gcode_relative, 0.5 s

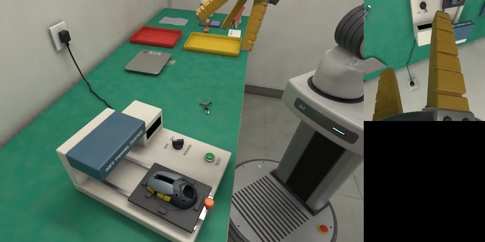R 401 -138 347, 45 -18 -87, 66 73 18, 101. Camera 734 256 533, -39 -64 -66, -87 50 2

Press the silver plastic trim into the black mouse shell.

G91 G1 X-10.5 Y-11.3 Z-16.9 A2.7 B0.3 C-7.2 S71.6
